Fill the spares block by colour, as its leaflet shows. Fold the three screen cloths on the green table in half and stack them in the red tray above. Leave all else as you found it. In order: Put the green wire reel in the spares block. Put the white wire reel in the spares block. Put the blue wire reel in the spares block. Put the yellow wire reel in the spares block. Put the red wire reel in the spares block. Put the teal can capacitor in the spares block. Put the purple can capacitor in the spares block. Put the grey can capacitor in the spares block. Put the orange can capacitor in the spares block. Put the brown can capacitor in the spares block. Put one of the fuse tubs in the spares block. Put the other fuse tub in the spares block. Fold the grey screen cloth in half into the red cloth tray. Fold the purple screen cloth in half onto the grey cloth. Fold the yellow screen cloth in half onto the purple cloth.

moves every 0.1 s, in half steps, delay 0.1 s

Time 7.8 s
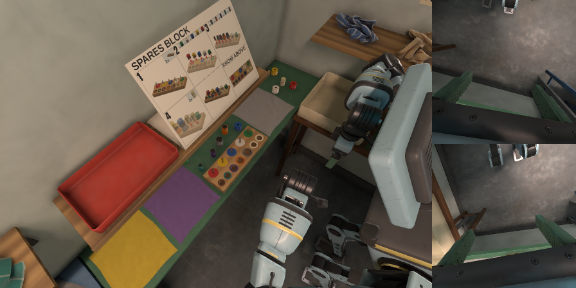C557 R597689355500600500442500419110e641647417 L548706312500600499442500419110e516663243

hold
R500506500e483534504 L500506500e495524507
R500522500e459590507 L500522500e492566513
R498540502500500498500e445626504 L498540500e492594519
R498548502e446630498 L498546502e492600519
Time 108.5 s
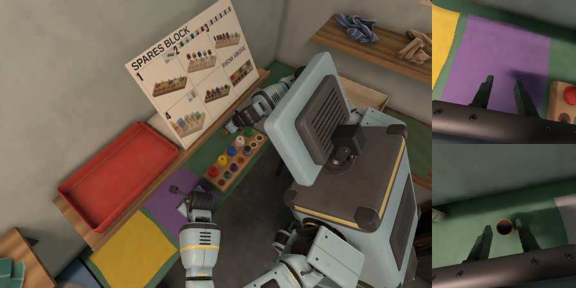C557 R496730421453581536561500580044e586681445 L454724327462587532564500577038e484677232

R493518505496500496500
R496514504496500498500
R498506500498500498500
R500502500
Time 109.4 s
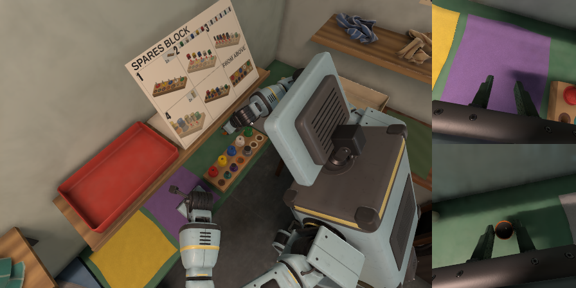C557 R495734421456583534561500580030e585683445 L454724327462587532564500577038e484677232

hold
hold
R504492498504500504500
R507480495507500509500
R512468487511500513500
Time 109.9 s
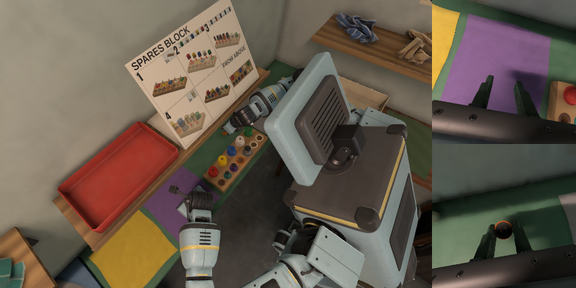C557 R495733421455582534561500580029e585683445 L454724327462587532564500577038e484677232

R516460482512500516500
R519456472512500516500
R518454464512498516500
R519454458514498516500e491474491
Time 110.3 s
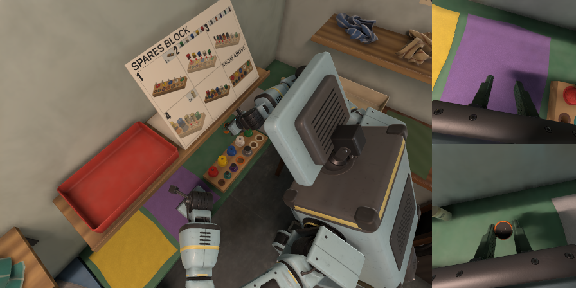C557 R499725417446574541560500580029e587680446 L454724327462587532564500577038e484677232

R521454454512498516500
R522464448
R521474442
R520482436497498494500
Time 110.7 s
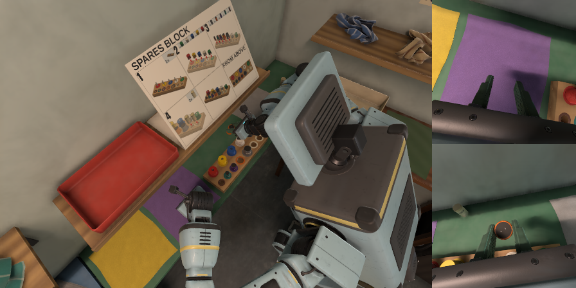C557 R503716407438565545559500581029e585675444 L454724327462587532564500577038e484677232

R520488434491498487500
R520494432490498485500e465484470
R520496432490500485500e465486470
R520500432489502487500e462490463
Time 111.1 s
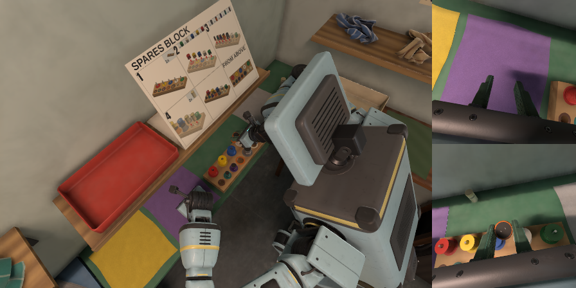C557 R508713393443571541558500581029e578672438 L454724327462587532564500577038e484677233

R520506434487504486500e464484464
R516514446489504487500e474478467
R511520459491504489500e479486473
R505532476495504493500
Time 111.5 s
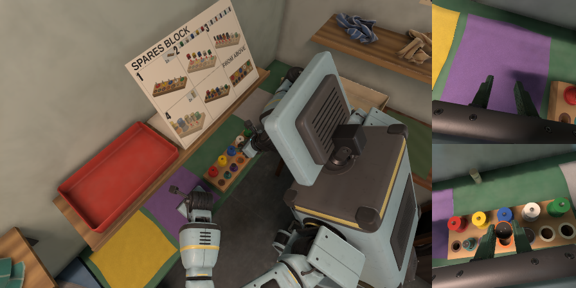C557 R512714380452580536560500580029e571669431 L454724327462587532564500577038e484677233

R501542490496502496500
R498538498496502496500
R498526500
R500512500
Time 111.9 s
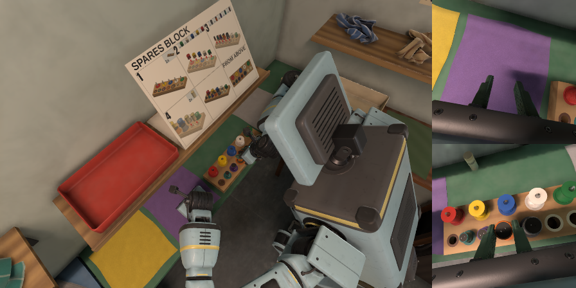C557 R513722376456583535562500578029e568672428 L454724327462587532564500577038e484677232

R500504498
hold
hold
hold
Re498520502
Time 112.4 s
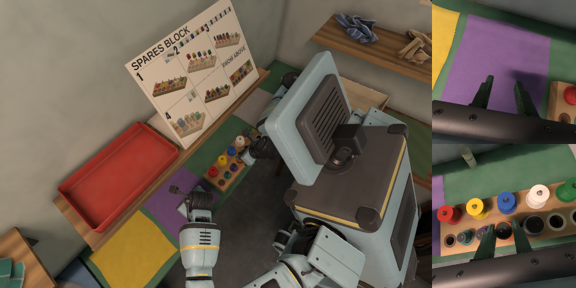C557 R513723376456583535562500578029e568673428 L454724327462587532564500577038e484677232

Re496544504
Re496554504
R500500502e496548500
Re498530500
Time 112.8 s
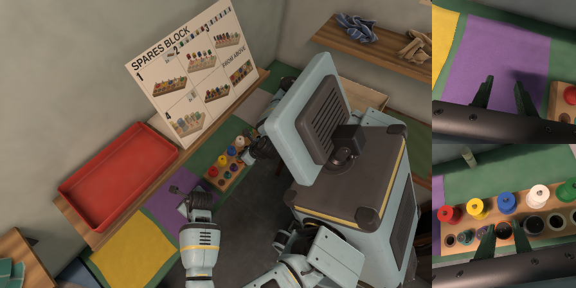C557 R512723376456583534562500578029e567680429 L454724327462587532564500577038e484677232

hold
hold
hold
R500504500e502492502
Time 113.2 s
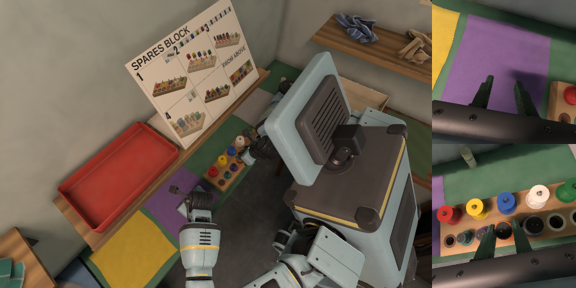C557 R512723376456583534562500578029e567684429 L454724327462587532564500577038e484677232

R500508500e500486498
R500510500e500486498
R500510500e502488502
R500510500e502488502
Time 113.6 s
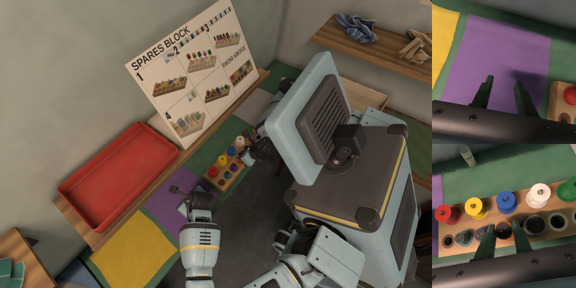C557 R512725376456583535562500578029e567682429 L454724327462587532564500577038e484677232

R500510500e500486498
R500510500e502482500
R500510500e500488498
R500510500e500498500
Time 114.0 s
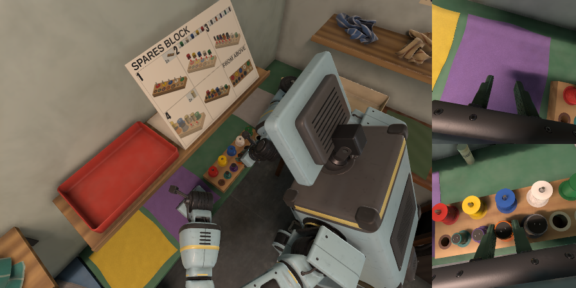C557 R512727376456583535562500578029e567679429 L454724327462587532564500577038e484677232

R500510500e500502500
R500510500
R500510500
R500512500
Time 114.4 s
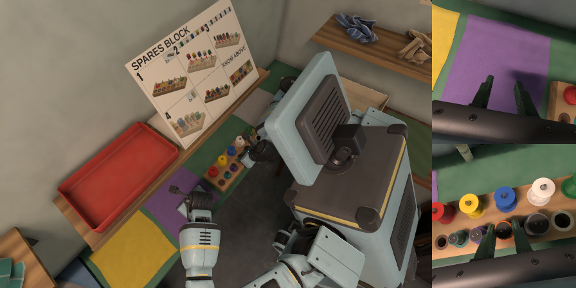C557 R512730376456583534562500578029e567679429 L454724327462587532564500577038e484677232

R500510500
hold
R500500500
hold
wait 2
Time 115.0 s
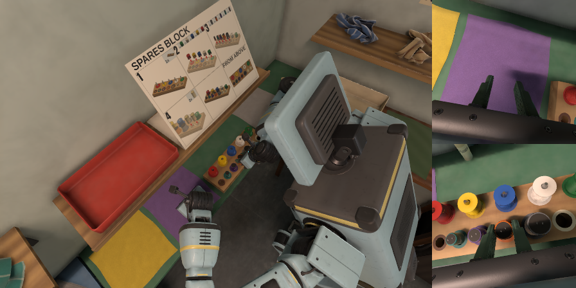C557 R512730376456583534562500578029e567680429 L454724327462587532564500577038e484677232

hold
hold
R500500500500500500510
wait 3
R500494500
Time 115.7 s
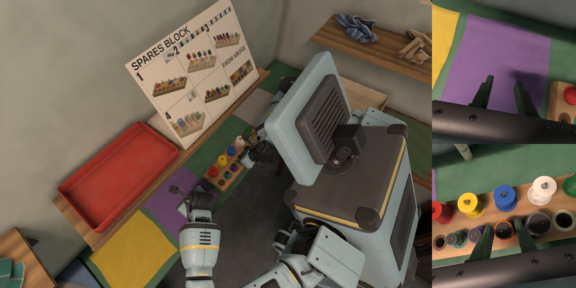C557 R512730376456583534562500578039e567680429 L454724327462587532564500577038e484677232

R502484500
R500472502
R499462506
R493462527504498504497
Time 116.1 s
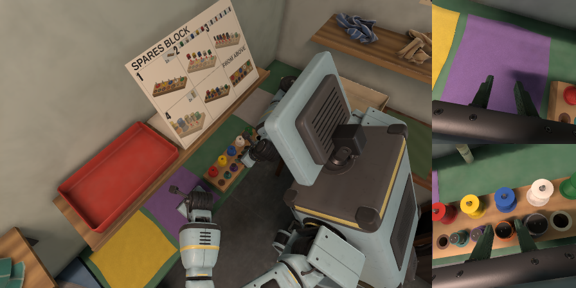C557 R513727376456583534562500578039e567678429 L454724327462587532564500577038e484677232

R485472559509494511497
R482484586512494516500
R480494602512494516500
R481502609511496513500e570500556
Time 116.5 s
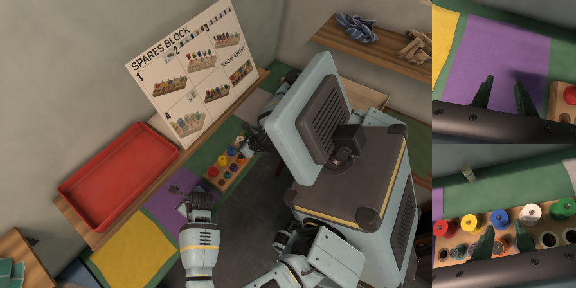C557 R510721388450578537560500580036e574675436 L454724327462587532564500577038e484677232

R485508609507498511500
R492510606505500509500
R498516606504502504500
R506520605502502502500
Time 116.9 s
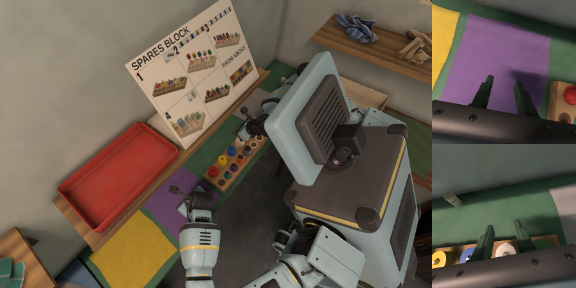C557 R506722411443571541558500581036e589677447 L454724327462587532564500577038e484677232

R518526605500504502500e571510530
R524526603500504500500e569512526
R525524601500504500500e566514522
R529524600498506498500e562512517
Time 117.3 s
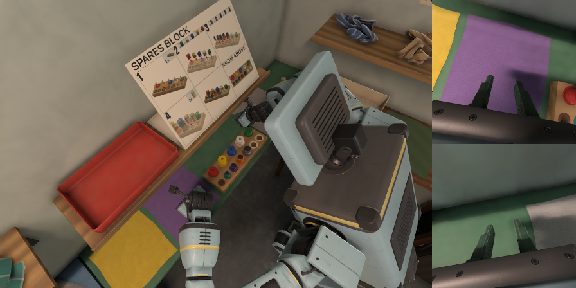C557 R509727434443570543560500580036e605680454 L454724327462587532564500577038e484677232

R537516599498506498500e569508516
R547510596498508498500e567504512
R554504593496508498500e568502508
R556498593496508498500e570500506
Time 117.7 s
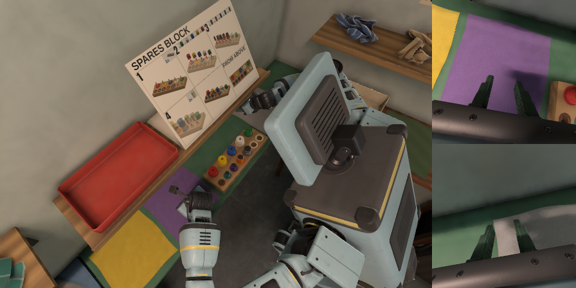C557 R517732455447572544564500577036e619682457 L454724327462587532564500577038e484677232

R558502591496508496500e562498503
R560498591496508496500
R560492589496508498500
R562494588496506496500
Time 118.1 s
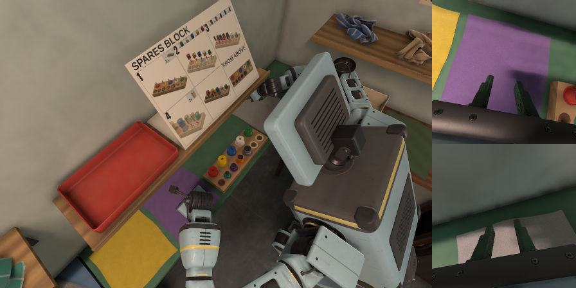C557 R529731476451574545568500573036e633682458 L454724327462586532564500577038e484677232

R562490588496506496500
R562490588496506496500e539494494
R563492586496506498500e535492494
R557492579496506498500
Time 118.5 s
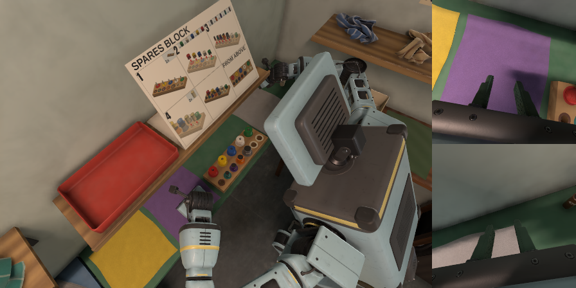C557 R543729495456577545572500570036e643682457 L454724327462587532564500577038e484677232

R552496570496506496500
R543498559496504496500
R539500549496504498500
R535500546496506498500
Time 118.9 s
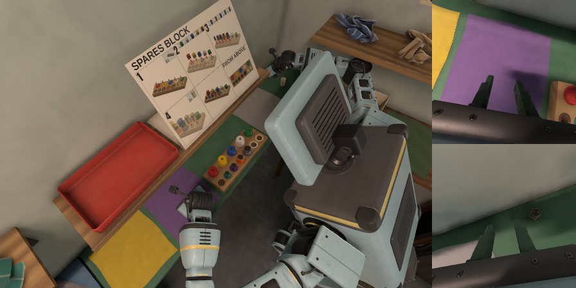C557 R554728511460580545574500567036e648682456 L454724327462587532564500577038e484677232

R533500546496506498500
R528500539498504498500
R523500531498502498500
R514500518
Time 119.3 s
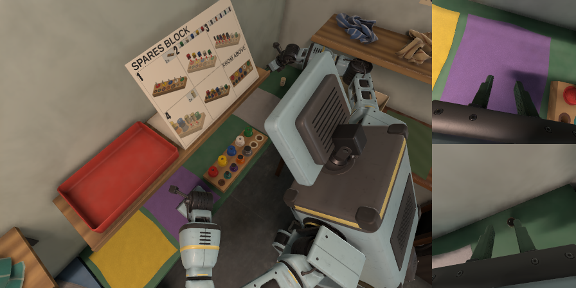C557 R561728520462582544576500564036e648683456 L454724327462587532564500577038e484677232

R505500507
R502500502
hold
hold
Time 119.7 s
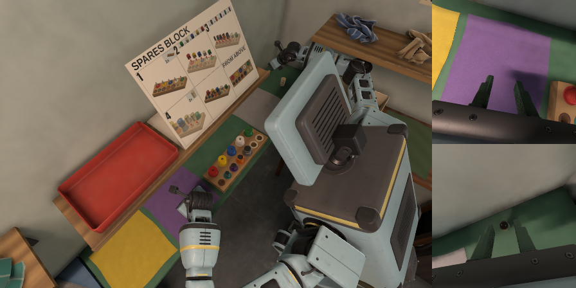C557 R563728523463582544577500564036e648683456 L454724327462587532564500577038e484677232

R498506502500502498497
R496514504498502498496
R493524505496500498500
R491528505
R493524505498500498500
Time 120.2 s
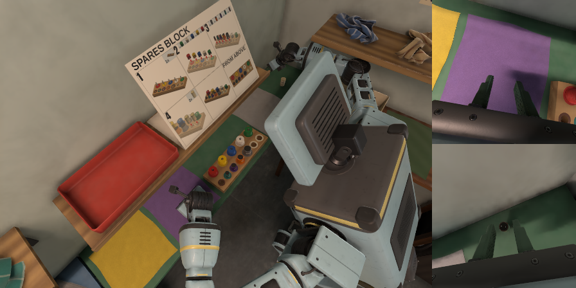C557 R562731523465583543577500564032e646683456 L454724327462587532564500577038e484677232

R496518504
R498510502
hold
hold
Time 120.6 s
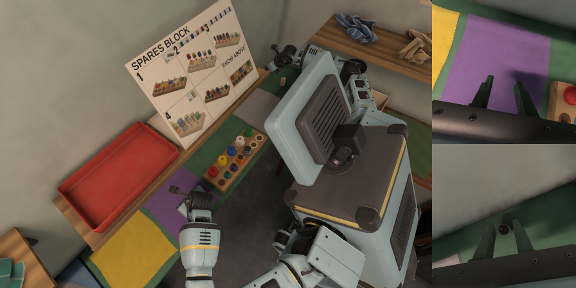C557 R561735524465584542577500564032e644684457 L454724327462587532564500577038e484677232

R500498500500500500476
hold
hold
hold
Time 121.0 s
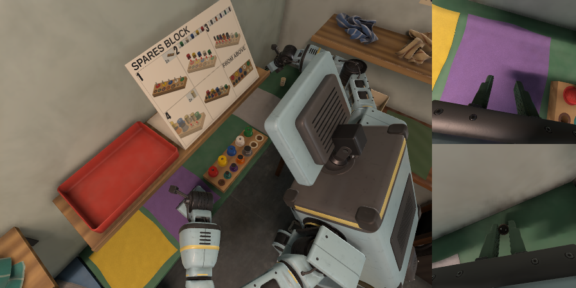C557 R561735524465584542577500564017e644684457 L454724327462587532564500577038e484677232

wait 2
R498492496
R495484489502500502500
R483480472506498505500e514488498
R471480452507496507500
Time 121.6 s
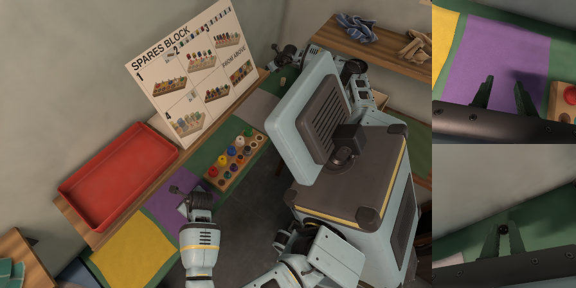C557 R560733523464583543577500564017e644684457 L454724327462587532564500577038e484677232

R456486430507494507500
R447494417507494505500
R442498413506494505500
R440498411506494505500
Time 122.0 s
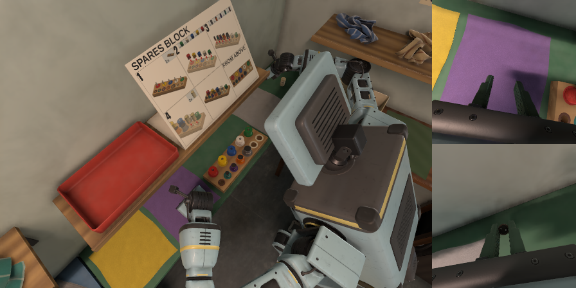C557 R550731507459579546574500567017e647683456 L454724327462587532564500577038e484677232

R440500411504494504500e471494505
R438502412504494504500
R437500414504494504500
R440500412504494502500
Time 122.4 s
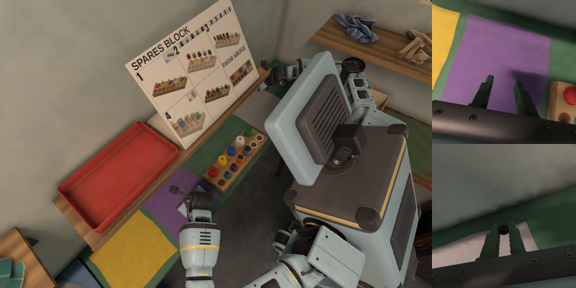C557 R537730488454575547571500570017e641682457 L454724327462587532564500577038e484677232

R440496412504492502500e447498504
R442492411504490504500e449494502
R448486409505490507500e448490498
R452478406505488507500
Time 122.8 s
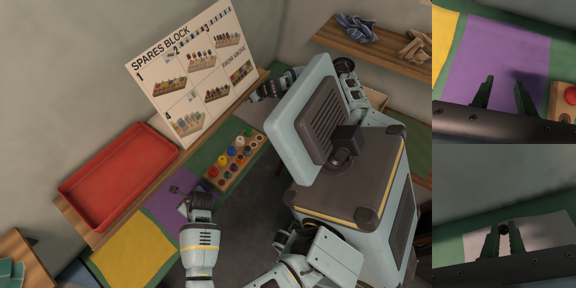C557 R525729468449573546567500574017e630682458 L454724327462587532564500577038e484678233

R452478406505488507500
R454484406504488504500
R455476404504486504500e441488491
R459478403504486504500e437482487
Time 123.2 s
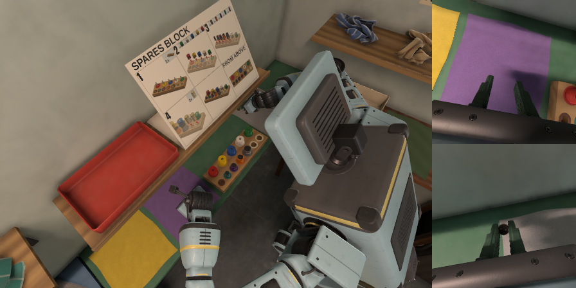C557 R515724447442569543560500580017e619681457 L454724327462587532564500577038e484676233

R461478403504488504500e435488484
R463478401502488502500e432488480
R463480399502488502500e427488473
R463480399502488502500e427484469
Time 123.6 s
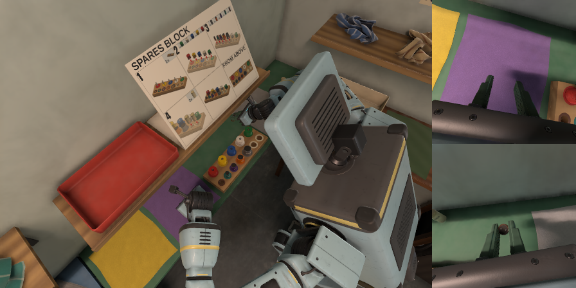C557 R507720426436566539552500585017e605678453 L454724327462587532564500577038e484677233

R465482399500490502500e422486461
R465484399500492500500e424484459
R467490400498494496500
R470492398497496492500
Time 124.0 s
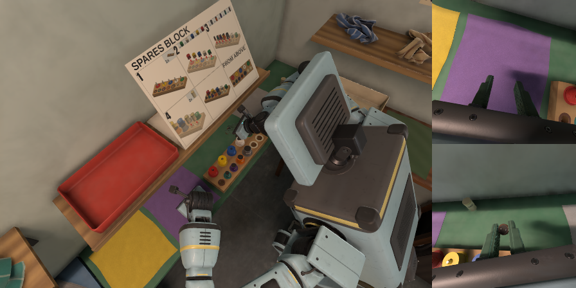C557 R499716404433566535546500589017e588674446 L454724327462587532564500577038e484677233

R472494398495496491500
R472494398495496491500e431488436
R472494398495496491500e432484426
R473496400495498491500
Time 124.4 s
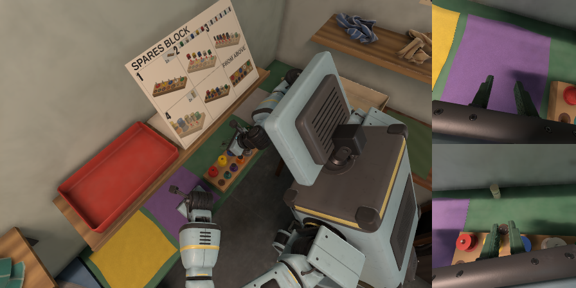C557 R493715382437571531544500590017e572672432 L454724327462587532564500577038e484677233

R482500409495500489500
R493504419493502489500
R502508428493504489500
R506510434493504489500
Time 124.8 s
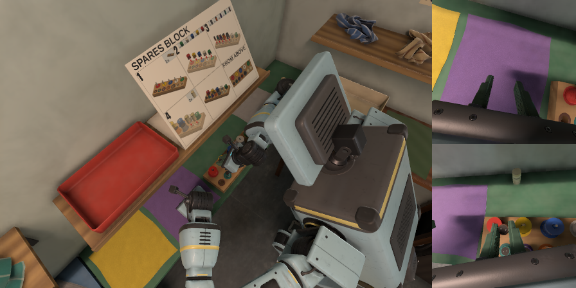C557 R490715363443577528544500590017e560671417 L454724327462587532564500577038e484677233

R505514440495504489500
R504520450495506491500
R500528468497506494500
R496534485497504494500
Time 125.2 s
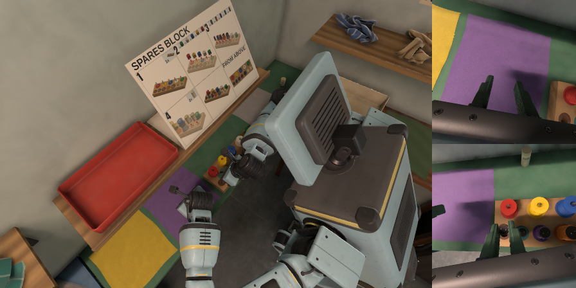C557 R491719351450582527548500588017e554673406 L454724327462587532564500577038e484677233

R494534495496504496500
R496524498
R498512498500502500500
hold
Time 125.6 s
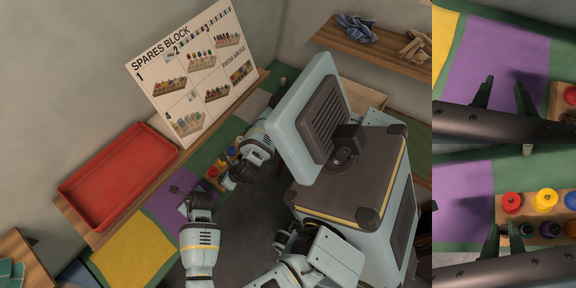C557 R490725349453584527550500587017e552677404 L454724327462587532564500577038e484677233

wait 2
R502502500
R504506500
R502510500
R500510500
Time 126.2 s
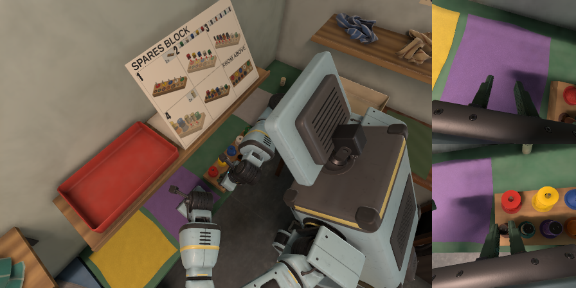C557 R491726349453584527551500586017e552678403 L454724327462587532564500577038e484677232

R500510500
R500510500
R500510500
R500510500
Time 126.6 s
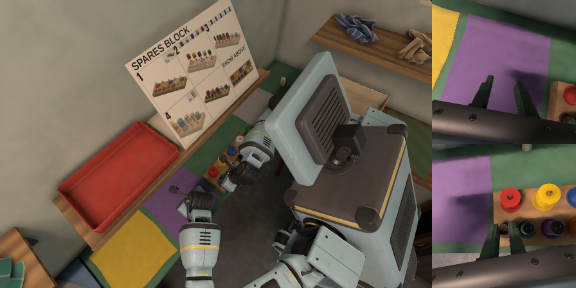C557 R491728349453584527551500586017e552679403 L454724327462587532564500577038e484677232

R500512500
R500512500
R500512500
R500510500
